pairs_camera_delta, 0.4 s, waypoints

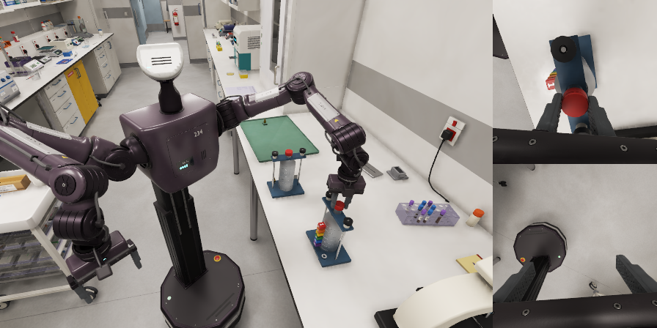R -321 280 615, 1 81 59, -71 42 -57, 110. L 331 144 900, 0 81 59, 100 4 -7, 34. Base. Camera 901, -1 -81 -59

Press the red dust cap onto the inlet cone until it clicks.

R: position x=+0 y=+0 z=+0 rotation rx=-0.1 ry=+0.0 rz=+0.0 | L: position x=+0 y=+11 z=+8 rotation rx=-0.1 ry=+0.8 rz=+0.4 grip=-34 | base forward=+0 left=-1 turn_left=+0.0
